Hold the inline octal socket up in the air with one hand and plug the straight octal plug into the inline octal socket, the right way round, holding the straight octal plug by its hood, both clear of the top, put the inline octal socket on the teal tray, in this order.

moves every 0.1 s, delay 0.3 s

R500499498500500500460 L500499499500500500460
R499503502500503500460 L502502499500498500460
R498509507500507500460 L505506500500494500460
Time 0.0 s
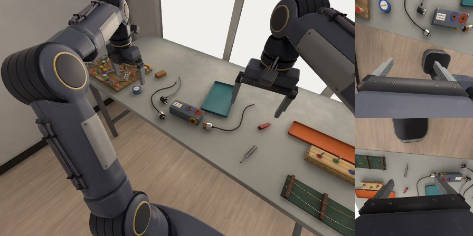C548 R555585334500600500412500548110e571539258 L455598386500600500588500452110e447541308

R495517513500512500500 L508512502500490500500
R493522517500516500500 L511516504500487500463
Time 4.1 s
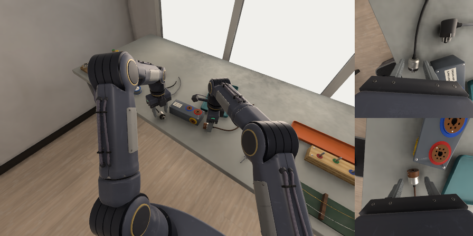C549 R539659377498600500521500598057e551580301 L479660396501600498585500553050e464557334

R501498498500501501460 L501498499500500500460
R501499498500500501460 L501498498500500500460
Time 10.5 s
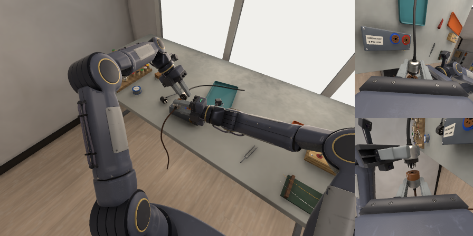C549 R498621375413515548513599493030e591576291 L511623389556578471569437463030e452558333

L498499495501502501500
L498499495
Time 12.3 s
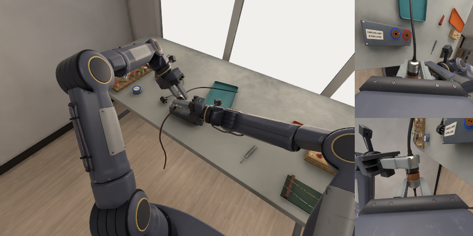C548 R497621375413515547513599493030e591577291 L508622385555579473568439459030e450555330

L498498493505502497500
L499499492501510499500
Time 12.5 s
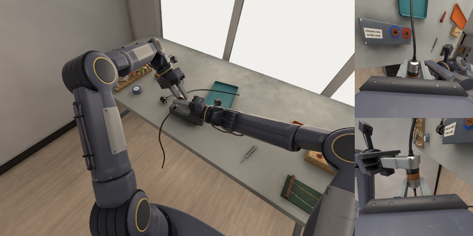C549 R497621374413515547513599493030e590576291 L508623384552579468569439461030e451556331

L500501492494507503500
L498502493491499505500
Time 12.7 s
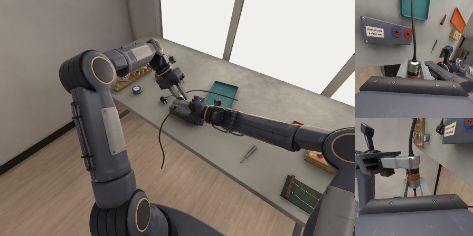C549 R497621374413515547513599493030e590576291 L508623384554579472570439463030e450555329

L497500493496495502500
L497498493503495498500
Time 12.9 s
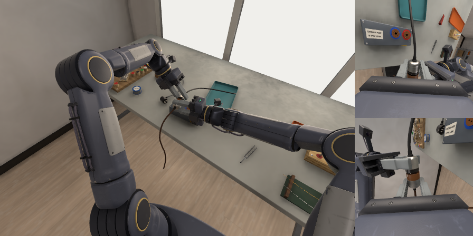C548 R497621375413515548513599493030e591577291 L508622384554579472567439458030e450555330

L498498493504502498500
L499499492501509500500
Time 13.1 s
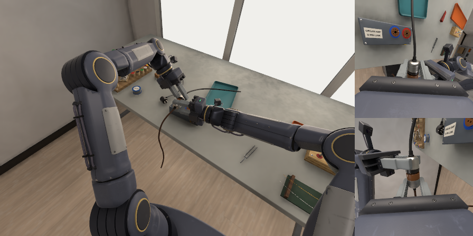C549 R497621374413515548513599493030e590576291 L508623384552579468569439461030e451556331

L499501492494507503500
L498501493491500505500
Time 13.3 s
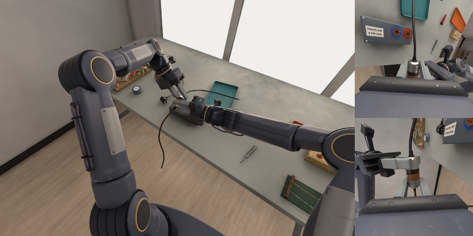C549 R497621374413515547513599493030e590576291 L507623384554579470570439463030e450554329

L497500493496495502500
L498498494504495498500
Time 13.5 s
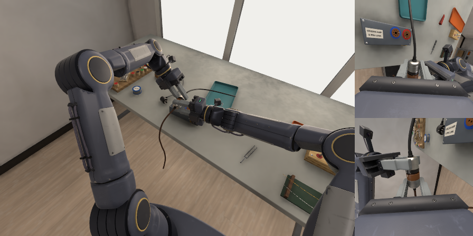C548 R497621375413515548513599493030e591577291 L508622384554579472568439459030e450555329

L498498493504502497500
L499499492500510499500
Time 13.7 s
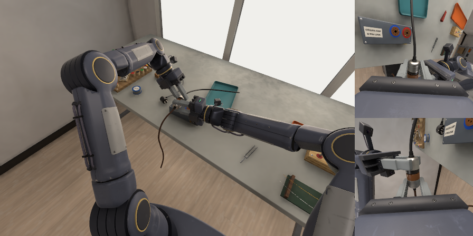C549 R497621374413515548513599493030e590576291 L508623384552579468569439461030e451556331

L499501493494507503500
L498501493491499505500
